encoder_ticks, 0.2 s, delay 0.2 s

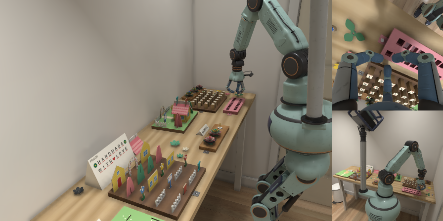R joints 42 35 114 4 24 -133, 317 -326 57, 0 -7 -100, 5 100 -7, 21, tips 0 -18 132, 16 9 133, -16 9 133. Torso joints 291. Base. Camera -3 1241 616, 43 -81 -39, -89 -45 -5
2530,2446,3342,2094,2317,536,21,0,-18,132,16,9,133,-16,9,133,291,0,0,2048

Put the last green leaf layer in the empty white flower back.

2603,2526,3188,2093,2382,429,21,0,-18,132,16,9,133,-16,9,133,291,0,0,2048
